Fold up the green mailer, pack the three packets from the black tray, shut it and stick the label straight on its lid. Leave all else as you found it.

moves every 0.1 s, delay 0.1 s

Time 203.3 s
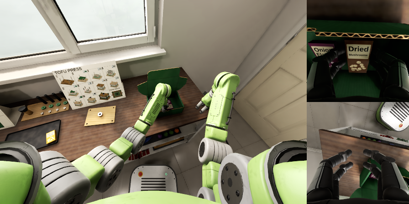C554 R579645342498600509415503448027t518479647i518521647m482521646r482479647e556610268 L510674364496598520402501479064t519542646i518462646m482459646r482541646e474627286 E500554

L500487499i500492501
L500472499i500496500
L499457497i500502499
L493451494i500504499
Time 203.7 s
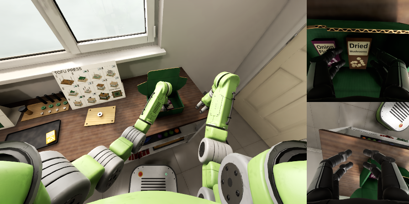C554 R578645342498600509415503448027t518479647i518521647m482521646r482479647e556610268 L510668364495598520402500479071t519541646i518454647m482459646r482541646e475625286 E500554

L477457491500500500500i500504500
L462469488
L451483487
L445493487
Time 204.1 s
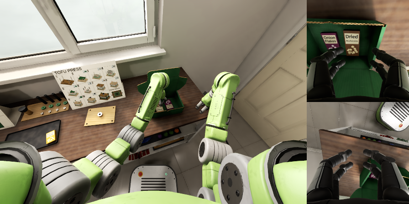C554 R578645342498600509415503448027t518479647i518521647m482521646r482479647e556610268 L502651361496598521402500479067t519541646i518458646m482459646r482541646e471622286 E500554

L443499488
L443500488
L444500487
L444501486
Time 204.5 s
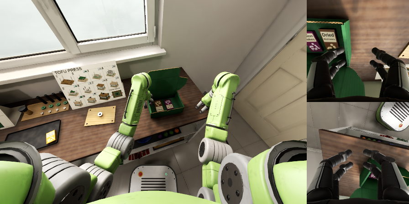C554 R579645342498600509415503448027t518479647i518521647m482521646r482479647e557610268 L476649355496598521402501479067t519541646i518459647m482459646r482541646e458626276 E500554

L444501485499499500500
L444502484498498500500
L444502483498497500500
L445503482498496500500
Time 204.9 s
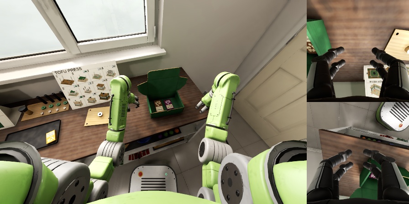C554 R579645342498600509415503448027t518479647i518521647m482521646r482479647e557610268 L456650350497598520402501478067t519541646i518459647m482459646r482541646e452627271 E500554

L446503481497496500500
L447503480497496500500
L447503480497495500500
L447503480497495500500
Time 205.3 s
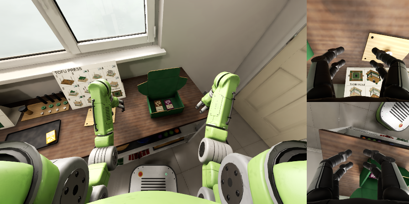C554 R579645342498600509415503448027t518479647i518521647m482521646r482479647e557610268 L433651342497599517404502473067t519541646i518459647m482459646r482541646e445627266 E500554

L446503481498496500500
L446503481498496500500
L447502481497496500500
L447503481497496500500
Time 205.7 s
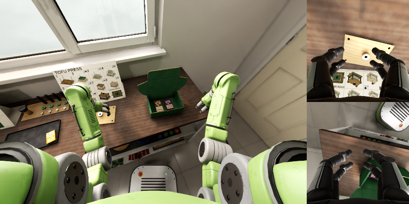C554 R579645342498600509415503448027t518479647i518521647m482521646r482479647e557610268 L410652334497599513406502467067t519541646i518459647m482459646r482541646e440625264 E500554

L447503481497496500500
L447502481498495500500
L447502481498495500500
L447502480498496500500
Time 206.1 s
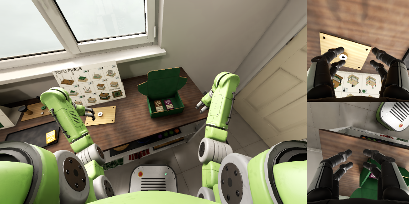C554 R579645342498600509415503448027t518479647i518521647m482521646r482479647e557610268 L388653326498600509408502461067t519541646i518459647m482459646r482541646e432623265 E500554

L448502481497496500500
L448502481497496500500
L448502481498496501500
L448502481498496501500
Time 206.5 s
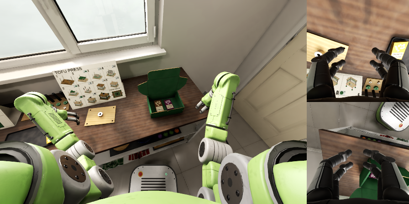C554 R579645342498600509415503448027t518479647i518521647m482521646r482479647e557610268 L365655318499600505411502455067t519541646i518459647m482459646r482541646e420619268 E500554

L448502481498496500500
L447502481498496500500
L447502481498495500500
L455501484498496501500
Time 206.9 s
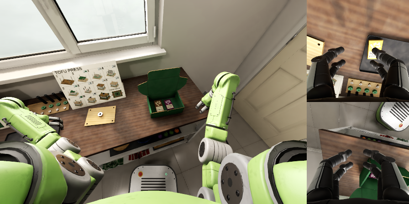C554 R579644342498600509415503448027t518479647i518521647m482521646r482479647e557610268 L340656309501600502414501449067t519541646i518459647m482459646r482541646e401613270 E500554

L475499491
Le498481500
Le503483500
L502498500e502483500
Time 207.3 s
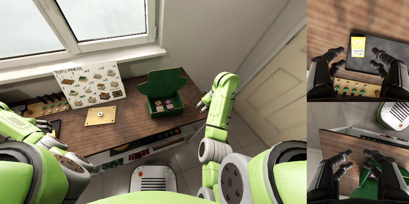C554 R579644342498600509415503448027t518479647i518521647m482521646r482479647e558610268 L330657306501600500415501447067t519541646i518459647m482459646r482541646e397610271 E500554

hold
Le501484500
Le501486500
Le501486500
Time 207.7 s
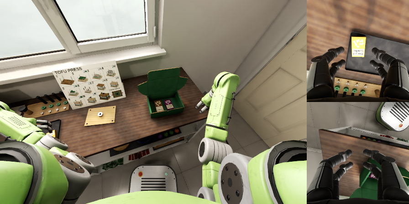C554 R579645342498600509415503448027t518479647i518521647m482521646r482479647e557610268 L330657306500600500415500447067t519541646i518459647m482459646r482541646e397610270 E500554

L501499499
L501498499
hold
hold
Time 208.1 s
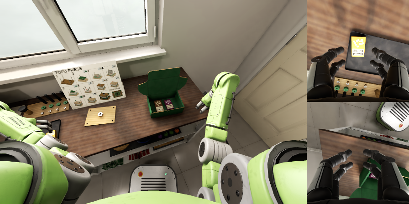C554 R579645342498600509415503448027t518479647i518521647m482521646r482479647e557610268 L330657306500600500415500447067t519541646i518459647m482459646r482541646e397610270 E500554

hold
L497513501t500499500i500501500m500501500r500499500
L493527504
L495531503
L498526501
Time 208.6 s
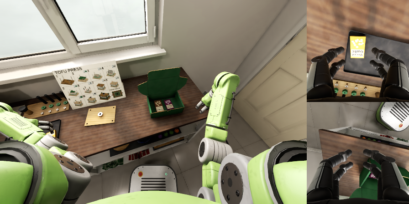C554 R579644342498600509415503448027t518479647i518521647m482521646r482479647e557610269 L328662307500600500415500447066t519541646i518459647m482459646r482541646e396611271 E500554

L501521499
L501515498
L498508497
L495502495500500500500
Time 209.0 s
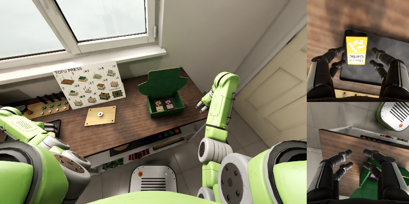C554 R579644342498600509415503448027t518479647i518521647m482521646r482479647e557610268 L328672307500600500415500447065t519541646i518459647m482459646r482540646e396614271 E500554

L494504495
L494506495i500503500
L496506496
Li500508501
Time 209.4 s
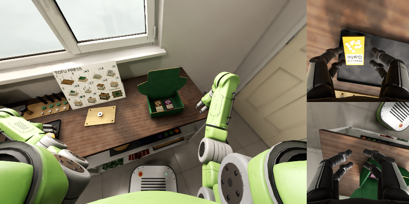C554 R579645342498600509415503448027t518479647i518521647m482521646r482479647e557610269 L325673306501600501415501447070t519541646i518454646m482459646r482540646e393613271 E500554

Li500510501
Li500512501
Lt500497500i500507501m500503500r500497500
Lt500492500i500511501m500509500r500492500
Lt500488500i500514501m500512500r500488500
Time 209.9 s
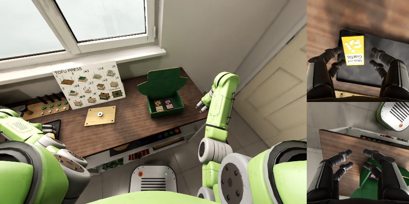C554 R579645342498600509415503448027t518479647i518521647m482521646r482479647e556610269 L325673306502600501415502447070t519539646i518453646m482461646r482539646e392612271 E500554

Li500513501r500494500
Lt500496500i500513501m500505500r500495500
Lt500498500i500510500m500499500r500501500
Lt500498499i500503499m500504499r500494499
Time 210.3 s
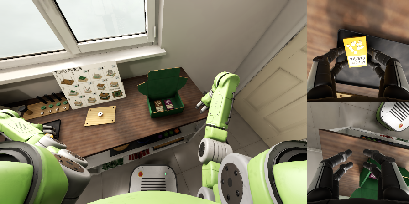C554 R579644342498600509415503448027t518479647i518521647m482521646r482479647e557610268 L325674306501600500415501447049t519529646i518464647m482469647r482532647e394613271 E500554

Lt500494499i500508499m500510498r500489498
Lt500491498i500511498m500515497r500484497
Li500512498m500514497
L501497499
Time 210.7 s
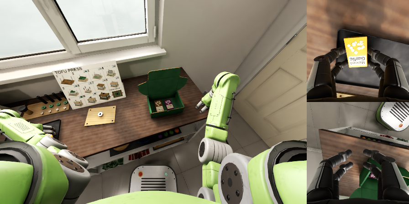C554 R579644342498600509415503448027t518479647i518521647m482521646r482479647e557610268 L325674306500600500415500447045t519527646i518466647m482470646r482531646e394613271 E500554

L501488499
L501476499
L503461501
L509452502
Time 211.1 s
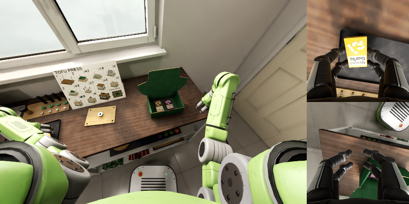C554 R579644342498600509415503448027t518479647i518521647m482521646r482479647e557610268 L325668305500600500415500447045t519527646i518466647m482470646r482531646e394612271 E500554

L525459509501502500500
L541473515501503500500
L551486518501504500500
L554493520501504500500
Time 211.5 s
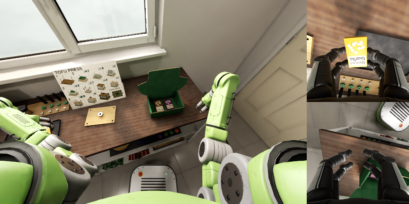C554 R579644342498600509415503448027t518479647i518521647m482521646r482479647e557610269 L340652311498600502413500450045t519527646i518466647m482470646r482531646e404612271 E500554

L555498520501504500500
L554499520501504499500
L554499520501504499500
L554498520502504500500
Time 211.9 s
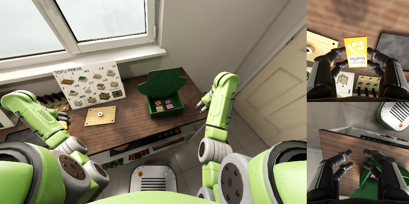C554 R579645342498600509415503448027t518479647i518521647m482521646r482479647e557610268 L360652319498600504411500455045t519527646i518466647m482470646r482531646e415616270 E500554

L555498520502504500500
L555498520501504499500
L554499520501504499500
L554499520502504500500
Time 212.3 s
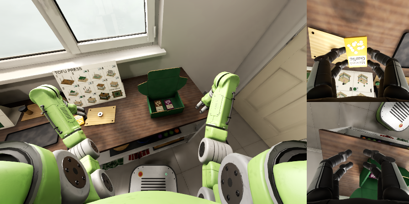C554 R579645342498600509415503448027t518479647i518521647m482521646r482479647e557610268 L382651328497600506408500460045t519527646i518466647m482470646r482531646e427619269 E500554

L554499520502504500500
L554498520501504499500
L553498520501504499500
L552498520502504500500
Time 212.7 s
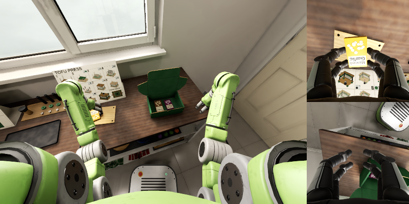C554 R579645342498600509415503448027t518479647i518521647m482521646r482479647e557610268 L408651338497600508406500466045t519527646i518466647m482470646r482531646e438621269 E500554

L553498520502504500500
L553498520502504500500
L553498519502504500500
L552498519502504500500
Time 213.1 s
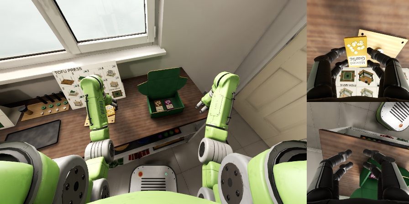C554 R579645342498600509415503448027t518479647i518521647m482521646r482479647e557610268 L428650346496599510404500471045t519527646i518466647m482470646r482531646e443623272 E500554

L552498519502504500500
L553498519502504499500
L553498518501504499500
L553498516501503500500
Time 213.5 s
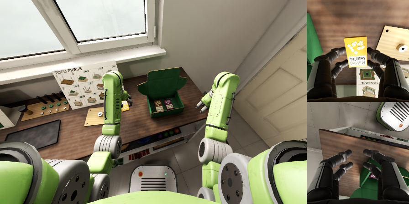C554 R579645342498600509415503448027t518479647i518521647m482521646r482479647e557610268 L451650355497599513403500476045t519527646i518466647m482470646r482531646e449624278 E500554

L554498515
L554499513501501499500
L554499512
L554499511
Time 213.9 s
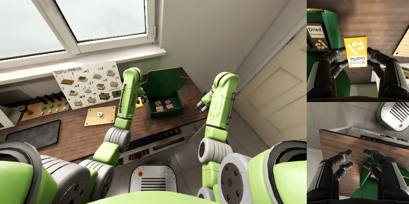C554 R579645342498600509415503448027t518479647i518521647m482521646r482479647e556610268 L477650362496599513402499479045t519527646i518466647m482470646r482531646e461622287 E500554

L555498511
L555499511
L554499511
L550498510
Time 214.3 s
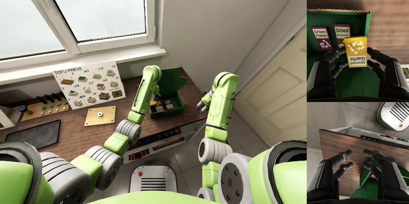C554 R579645342498600509415503448027t518479647i518521647m482521646r482479647e556610268 L498650366496599513402499479045t519527646i518466647m482470646r482531646e470619293 E500554

L531498506
L510499502
hold
hold
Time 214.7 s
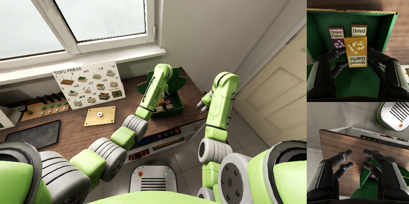C554 R578645342498600509415503448027t518479647i518521647m482521646r482479647e556610268 L509649369497599513402500479045t519527646i518466647m482470646r482531646e477615297 E500554

hold
L499499499
L498499499
L497499499
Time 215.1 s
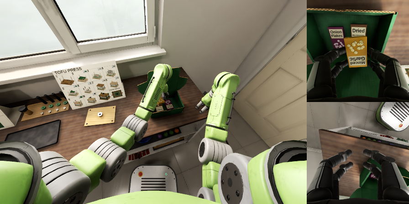C554 R579645342498600509415503448027t518479647i518521647m482521646r482479647e556610268 L509649369497599514402500479045t519527646i518466647m482470646r482531646e477616297 E500554

hold
L498499499
hold
hold
L499513499
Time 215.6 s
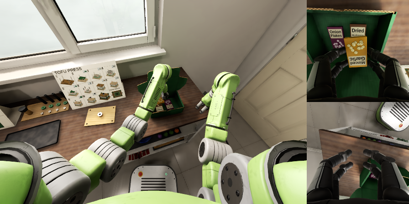C554 R578645342498600509415503448027t518479647i518521647m482521646r482479647e556610268 L508650369497599514402500479045t519527646i518466647m482470646r482531646e477616296 E500554

L499527499
L499533499
L499531500
L499524499
